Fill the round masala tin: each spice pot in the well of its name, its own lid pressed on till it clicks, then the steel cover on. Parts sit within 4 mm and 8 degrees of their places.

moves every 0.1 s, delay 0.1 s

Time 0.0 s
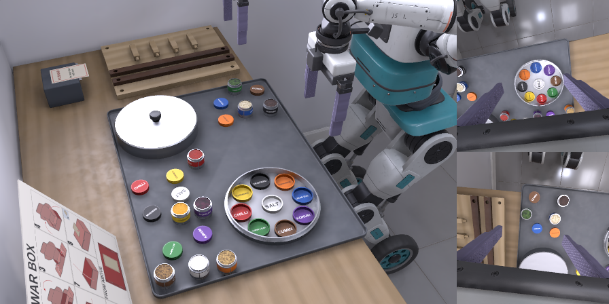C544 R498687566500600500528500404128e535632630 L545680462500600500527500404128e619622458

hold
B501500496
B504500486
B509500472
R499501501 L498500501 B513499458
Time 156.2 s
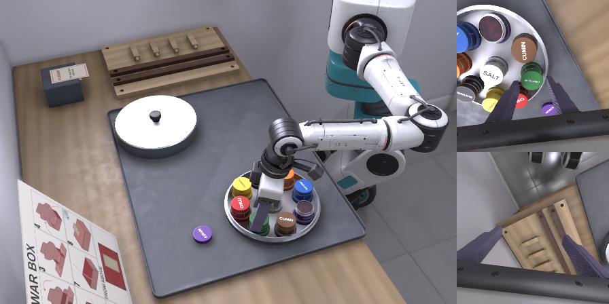C544 R488688634500600500474500403128e553633670 L508734433486599502485500401058e592674444

hold
hold
L500500500500500500466
hold
hold
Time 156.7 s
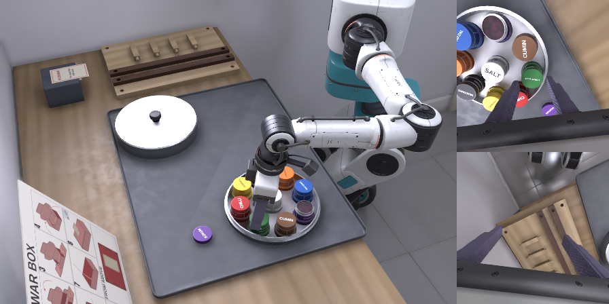C544 R488687634500600500474500403128e553633670 L509733433487599502486500401058e591674444

hold
hold
hold
hold
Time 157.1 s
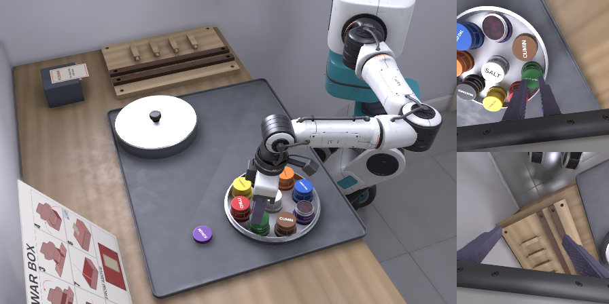C544 R488687634500600500474500403128e553633670 L509733433487599502486500401024e591674444

hold
L502502500499500496500
L506506499498500489500
L506509499498500488500
L503510500
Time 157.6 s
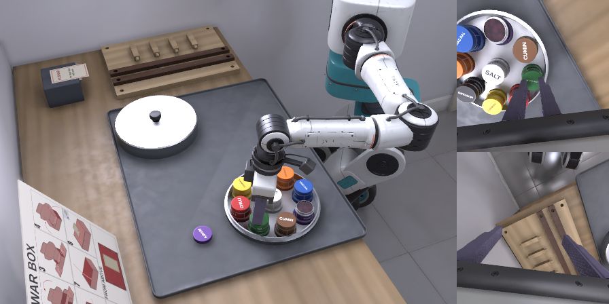C544 R489687634500600500474500403128e553633670 L510735433497600500486500401024e585673443

L503513499
L502517499
L502518499
hold
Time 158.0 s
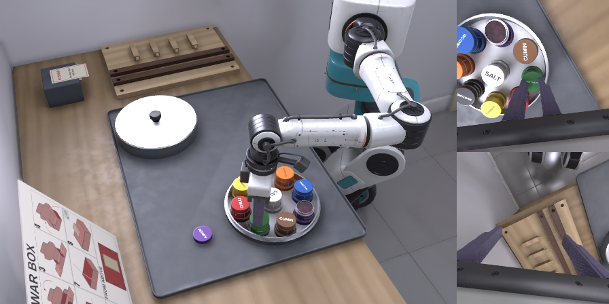C544 R489687635500600500474500403128e553633670 L510735433499600499486499401024e585672443

hold
L503510499501500498534
L502502499e501504500
L501494499
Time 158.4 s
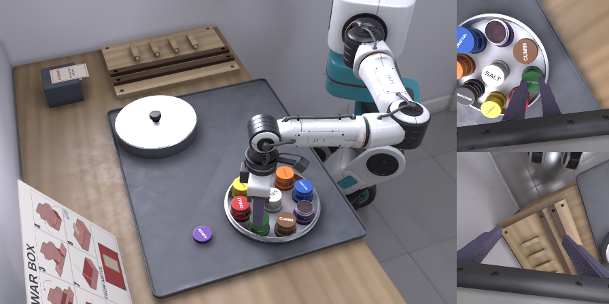C544 R488688634500600500474500403128e553633670 L510735433500600500486500401024e584673443

L497488499500498499500
L484490499499494498500
L471497497499491496500
L459500494500490495500
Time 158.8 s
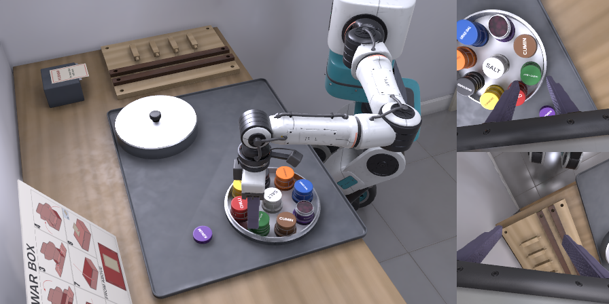C544 R489687634500600500474500403128e553633670 L503732432504600500494500400058e575673443

L452500494500489495500
L451502495500489495500
L454505495499489496500
L466506496499491497500
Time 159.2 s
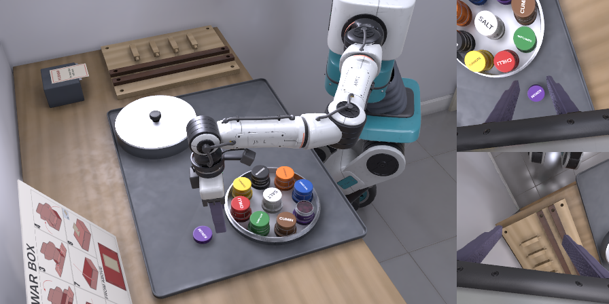C544 R488687634500600500474500403128e553633670 L482733430512599502511501401058e546675450

L480505498499494498500
L491503498499497499500
hold
hold
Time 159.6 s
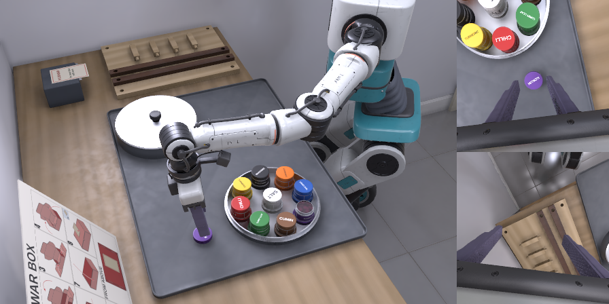C544 R488687634500600500474500403128e553633670 L477734429514599502517500401058e537675454

hold
hold
hold
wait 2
L500511499
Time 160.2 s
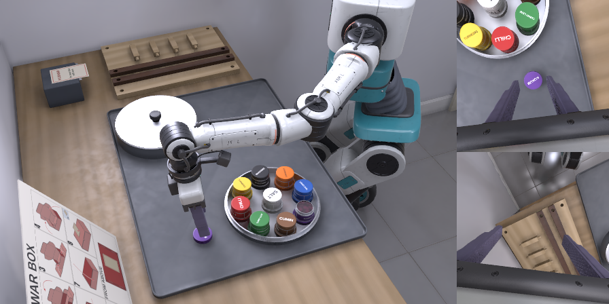C544 R488687634500600500474500403128e553633670 L477734429514599502517500401058e538675454

L500521500
L500524500
L500521500
L500515500
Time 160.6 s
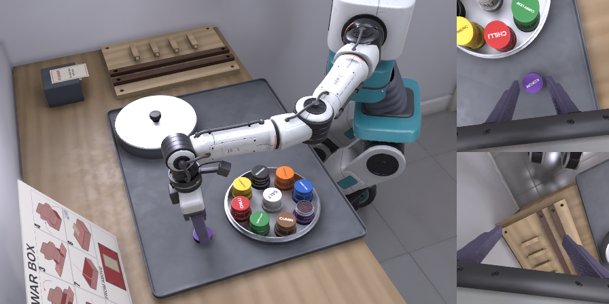C544 R488687634500600500474500403128e553633670 L477744429514599502517500401058e538678454

L500509500500499500460
L500504500500499500460
L500502500500500500460
L500501500500500500460
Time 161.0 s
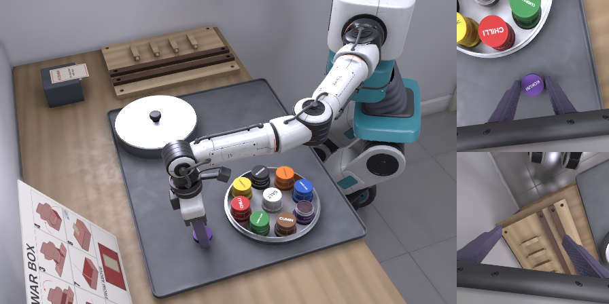C544 R489687634500600500474500403128e553633670 L477746429514599502517500402046e538678454

L500501500500500500490
L500501500500500500490
L500501500500500500490
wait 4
L500493500
L501484500
L506475501500497500500
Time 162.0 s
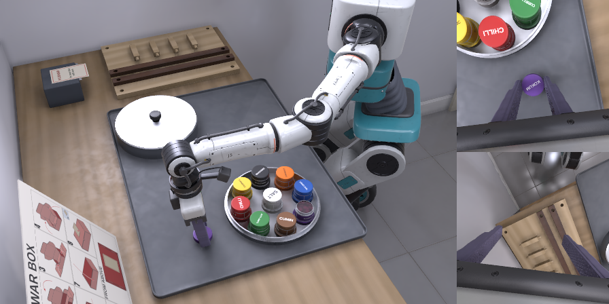C544 R488688634500600500474500403128e553633670 L477744429514599502518500402046e538678454

L513471503500494500500
L527472506501490500500
L540477509501486500500
L548487511501484500500
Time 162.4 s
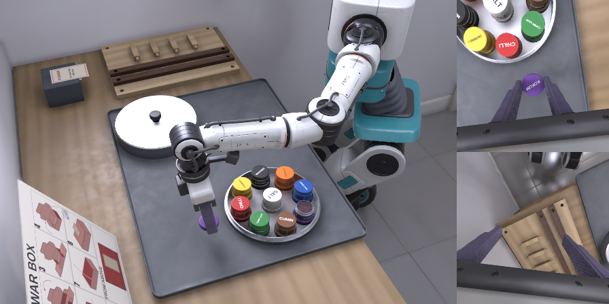C544 R488687634500600500474500403128e553633670 L488731431513599504532499405046e552674447

L552496512501484499500e557495485
L553500512501484499500e556500490
L552501512502484499500e555500496
L553502513502484499500e556493501
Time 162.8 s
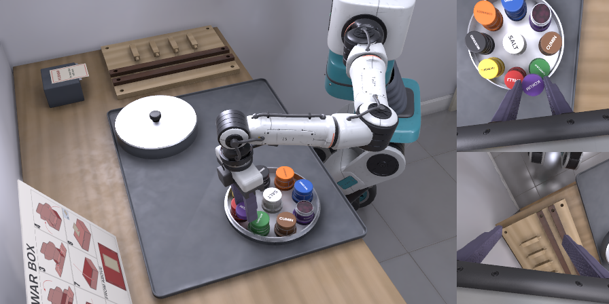C544 R488687634500600500474500403128e553633670 L509730436511599506552499414046e578673443

L552501512501484499500e555490505
L550502512501484500500e552493509
L545505511501484500500
L533506507501487499500
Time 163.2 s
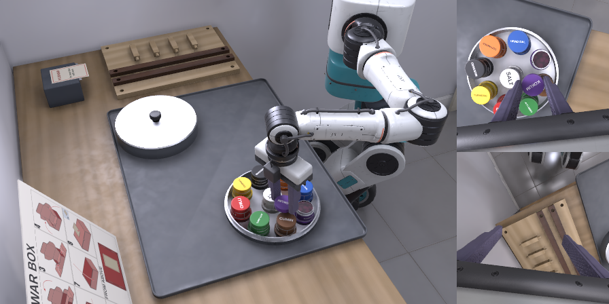C544 R489687634500600500474500403128e553633670 L531731441509599509571500430046e602670446

L521505505501491499500
L509504502
L502501500500499500500
hold
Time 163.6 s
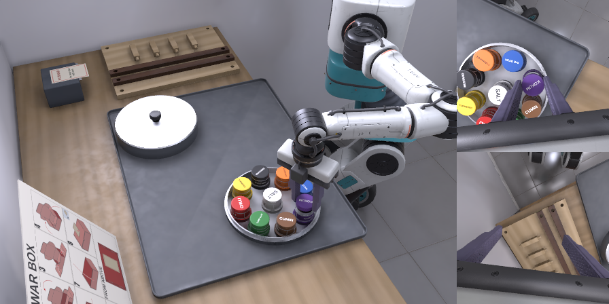C544 R489687634500600500474500403128e553633670 L539732442509599511579500438046e607670448

hold
L501506500
L501511501
L501511501
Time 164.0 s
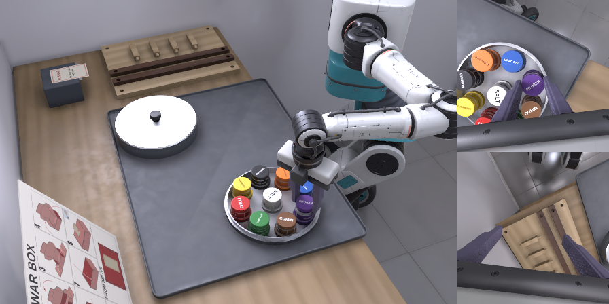C544 R488687634500600500474500403128e553633670 L539735442509599511578500438046e607670448

L500508500
L500505500
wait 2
L500502500500500500512
hold
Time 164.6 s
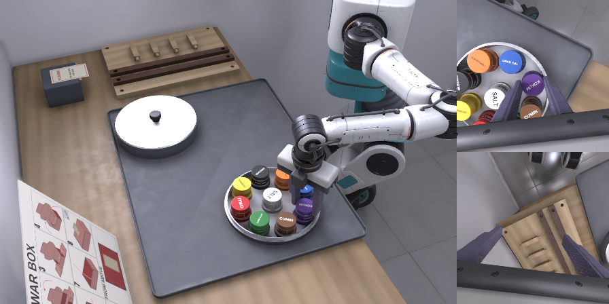C544 R489687634500600500474500403128e553633670 L539737443509599511579500438046e607670448

hold
hold
L499496499497500503500
L498490498491500507500
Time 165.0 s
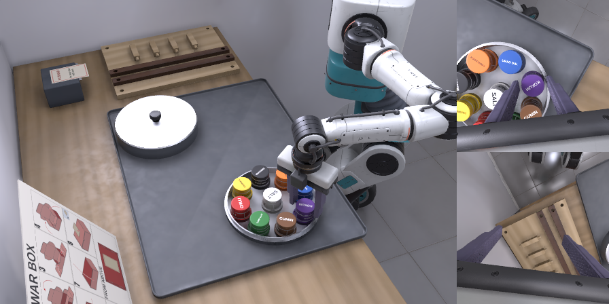C544 R488688634500600500474500403128e553633670 L539737443508599510578500438058e609670449

L499489498490500508500
L500494499
L500499500
L499500500500500500500
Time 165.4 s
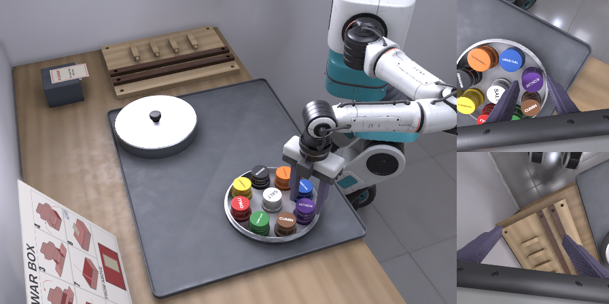C544 R489687634500600500474500403128e553633670 L539734442500600500578500438058e614670451

L500500500500500500466
hold
hold
hold
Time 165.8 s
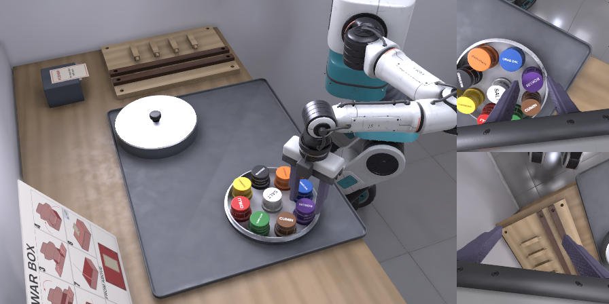C544 R489687634500600500474500403128e553633670 L539734442500600500578500438058e614670451

hold
hold
hold
hold
L500502500
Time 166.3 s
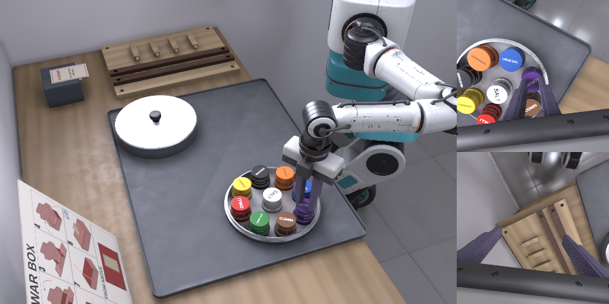C544 R488687634500600500474500403128e553633670 L539734442500600500578500438024e614670451

L500505500
L500508500
L500510500
L500513500e500505500
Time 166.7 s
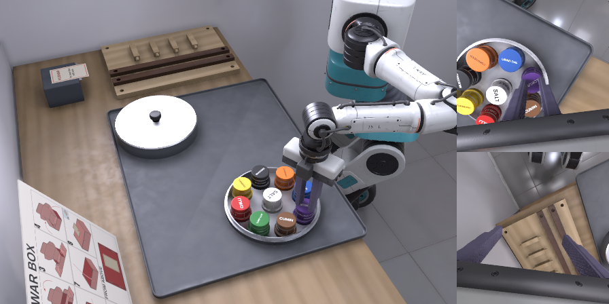C544 R489687634500600500474500403128e553633671 L539735442499600500579500438024e614670451

L500516500
L500518500
hold
hold
L500510500501500499532
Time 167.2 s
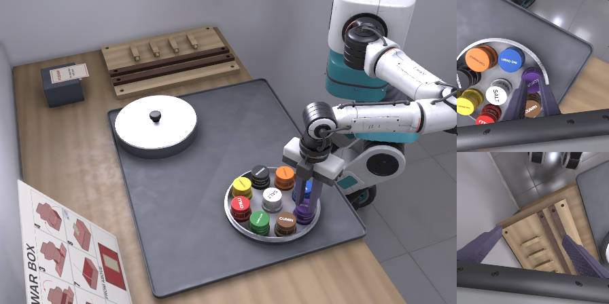C544 R489688635500600500474500403128e553633670 L539735442499600499579500438024e614670451

L500501500
L498488501
L496476504
L488475512e487498494
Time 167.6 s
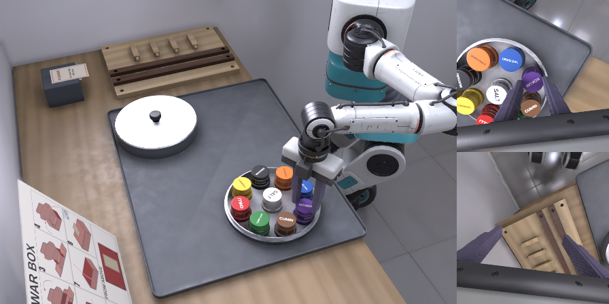C544 R488687634500600500474500403128e553633670 L538731442500600500579500438056e612669451

L477483519
L467491526
L462497532
L460500534
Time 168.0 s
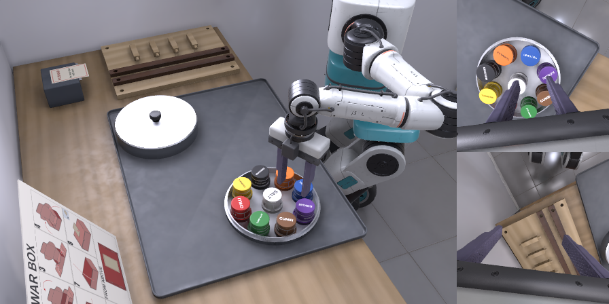C544 R489687634500600500474500403128e553633670 L527725452500600500579500438056e598668445

L459501534e453505490
L459501534
L460500533
L460500533
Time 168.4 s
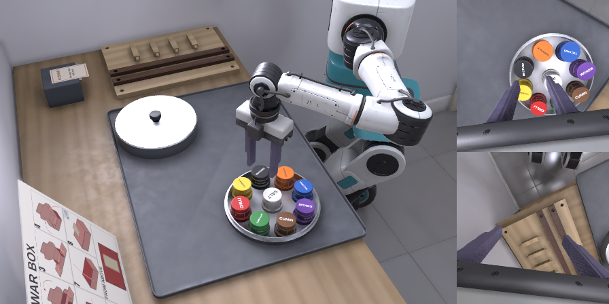C544 R488687634500600500474500403128e553633670 L509725467501600500579499438056e576670443

L459500534
L459500534
L459500534
L460500534
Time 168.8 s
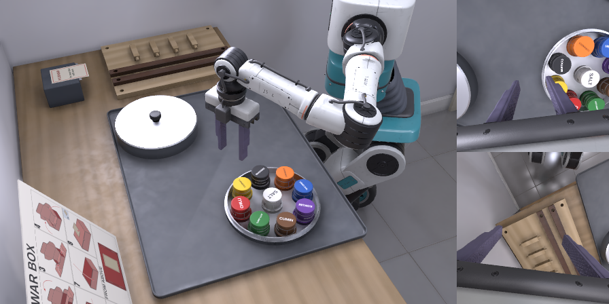C544 R488687634500600500474500403128e553633670 L491725483501600500579500438056e551674447

L460501533
L459500533e456504524
L459500534
L459500534
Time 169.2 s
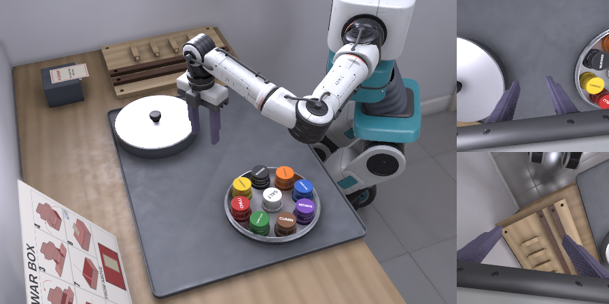C544 R488687634500600500474500403128e553633670 L473725498501600500579500438056e530677459

L459500534
L459500533
L460501533
L461502532
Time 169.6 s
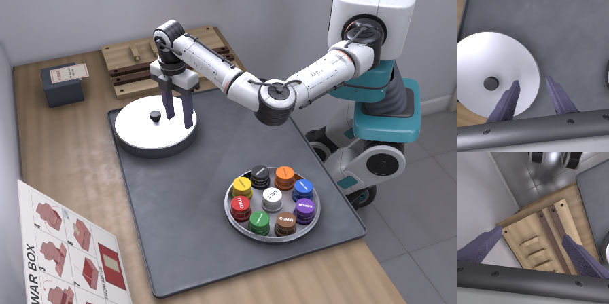C544 R488687634500600500474500403128e553633670 L453725515501600500579499438056e514677477

L464505529
L473506521
L483505512
L492503504
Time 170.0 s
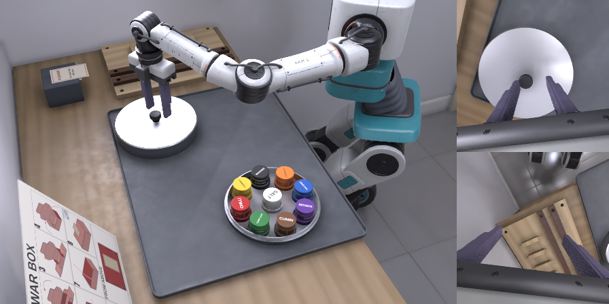C544 R488688634500600500474500403128e553633670 L442727525501600500579499438056e506676493

L497501501
hold
hold
L500511500
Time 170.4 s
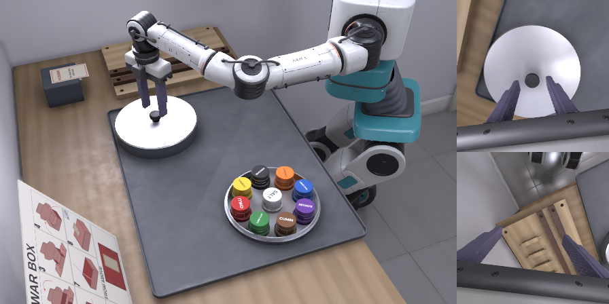C544 R488687634500600500474500403128e553633670 L440727526500600500579500438056e506676493

L500520500e502506496
L499519500
L499512500500500500460
L500507500500500500460
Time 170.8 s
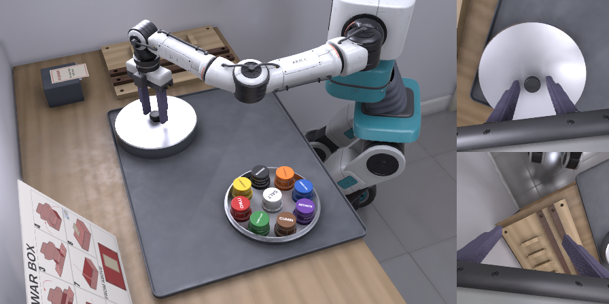C544 R488687634500600500474500403128e553633670 L440735526500600500579500438056e506679492

L500503500500500500460
L500500500500500500460
L501500500500500500467
hold
hold
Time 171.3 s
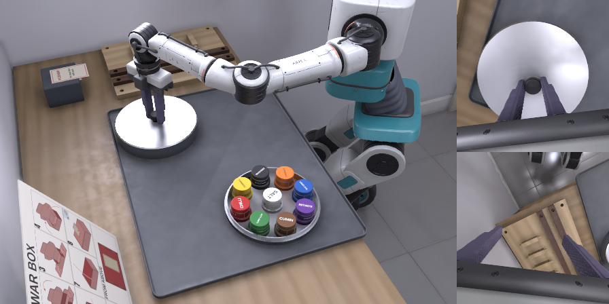C544 R489687634500600500474500403128e553633670 L440735526500600500579500438033e506679492

L500500500
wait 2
L500492500
L501483499
L504473496
L510468491
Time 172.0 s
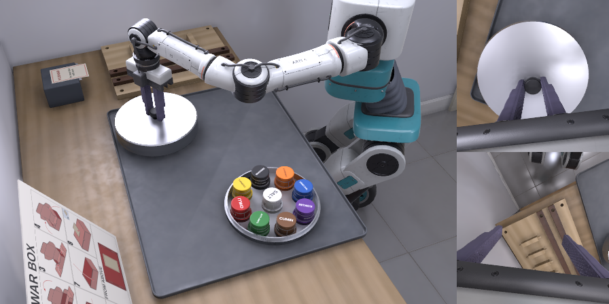C544 R488688634500600500474500403128e553633670 L441729525500600500579500438033e506677491

L520469482
L529475474
L535485468
L538494465e530502457
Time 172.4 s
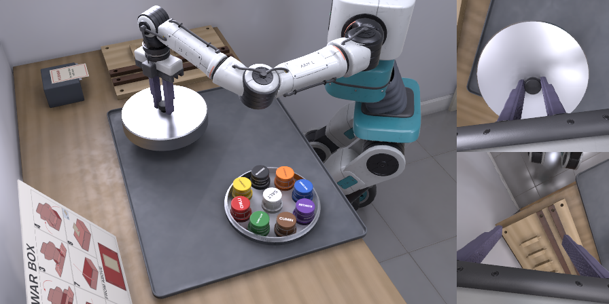C544 R488687634500600500474500403128e553633670 L452719514499600500579501438033e514675477

L540499464e534500458
L540500464
L540500465
L540499465
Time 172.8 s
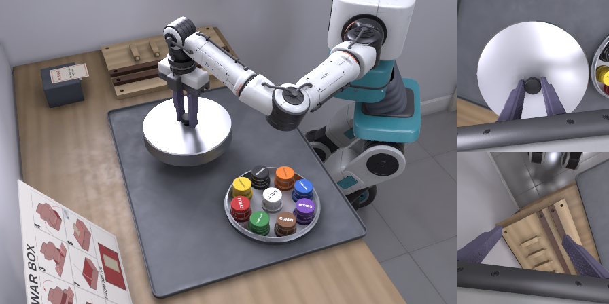C544 R488688634500600500474500403128e553633670 L472719496499600500579501438033e530676460

L539499464
L539499464
L539500465
L539499465
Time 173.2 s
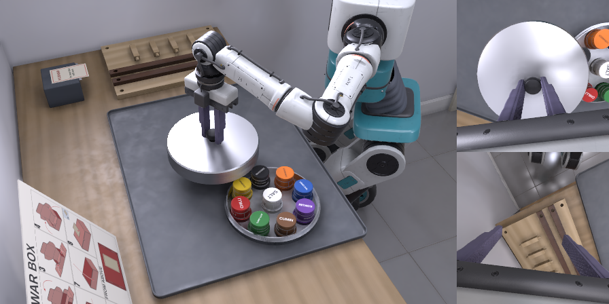C544 R488687634500600500474500403128e553633670 L487719482499600500578501438033e550674448

L539499465
L539499465
L539499464e551496493
L538499465e549499497
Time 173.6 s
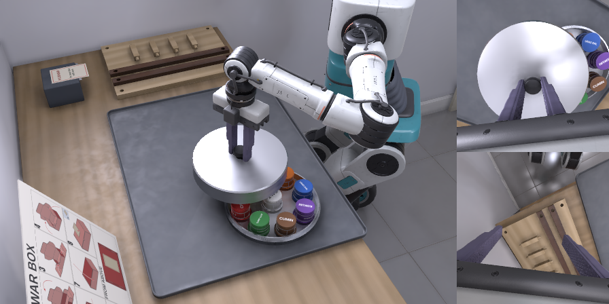C544 R488687634500600500474500403128e553633670 L504719466499600500578501438033e573671443

L537502467
L534504470e544491504
L525504478e531489505
L515503486
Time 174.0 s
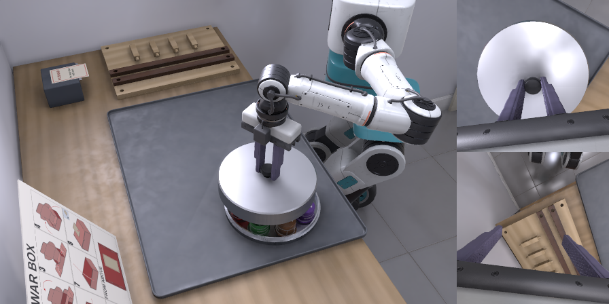C544 R489687634500600500474500403128e553633670 L519721453500600501578501438033e592668444

L506502493
hold
hold
hold
hold
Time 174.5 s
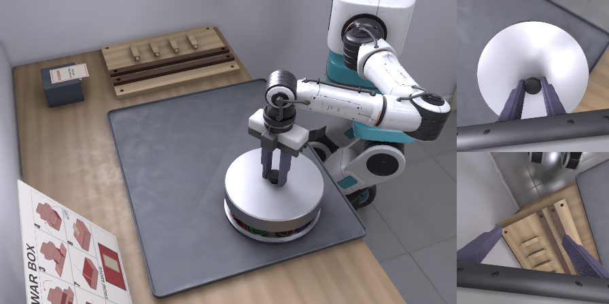C544 R488687634500600500474500403128e553633670 L520721451500600500579500438033e594667444

hold
L500498501
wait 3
L500507500
L500515501
L500517501
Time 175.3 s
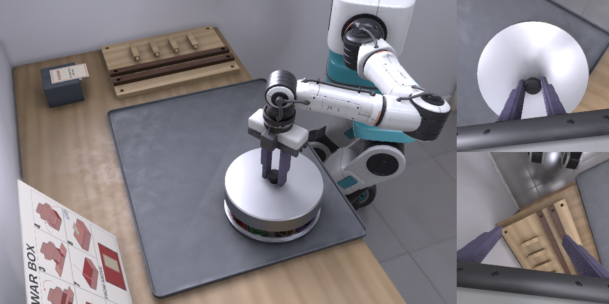C544 R488687634500600500474500403128e553633670 L520724452500600500579500438033e594667444

L500514500
L500511500
L500509500
L500507500
